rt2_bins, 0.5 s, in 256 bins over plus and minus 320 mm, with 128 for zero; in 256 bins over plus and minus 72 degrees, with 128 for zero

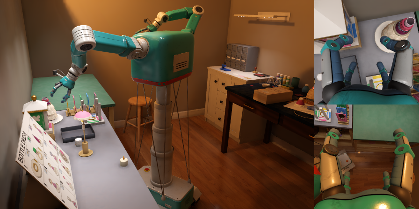R 310 -188 464, 49 48 -73, 35 -87 -34, 126, tips 0 -73 123, 72 0 123, 0 72 123, -72 0 123. L 350 558 201, 41 45 -79, 90 -8 42, 76, tips 0 45 123, 45 0 123, 0 -45 123, -45 0 123. Base. Camera -896 1397 664, 53 -78 -34, -83 -56 1

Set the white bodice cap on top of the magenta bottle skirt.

0 128 128 128 128 128 128 0 128 128 128 128 128 128 128 128 128 128 128 128 80 136 106 103 149 177 99 128 128 128 128 128 128 128 128 128 128 128 128 128 128 128
